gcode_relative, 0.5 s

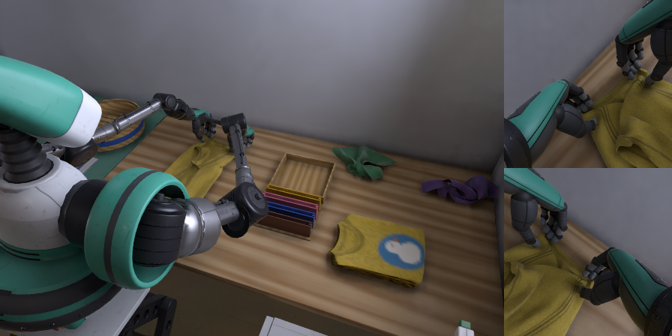R 680 -80 858, 3 17 -98, 100 7 5, 20, tips 15 28 124, 21 61 126, 4 64 126, -12 63 122, -28 66 109. L 713 42 859, 1 -14 -99, -91 40 -6, 22, tips 15 -28 124, 21 -66 125, 4 -64 125, -13 -64 122, -27 -64 109. Base. Camera -297 -536 1680, 71 29 -65, 35 -94 -3

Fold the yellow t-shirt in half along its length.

T1 G91 G1 X-7.5 Y-0.6 Z-0.4 A0.0 B0.0 C0.0 S1.3
T1 M100 (thumb) 0.1 6.1 -0.2
T1 M100 (index) 0.1 -10.1 -0.7
T1 M100 (middle) -0.1 -8.6 -0.5
T1 M100 (ring) 0.0 -9.5 0.1
T1 M100 (little) 0.3 -8.0 0.0
T2 G91 G1 X-7.2 Y2.8 Z-1.3 A0.0 B0.0 C0.0 S7.8
T2 M100 (thumb) -0.2 -5.7 0.7
T2 M100 (index) 0.0 6.7 0.1
T2 M100 (middle) 0.0 7.7 0.2
T2 M100 (ring) 0.0 7.8 0.1
T2 M100 (little) -0.2 6.7 0.0
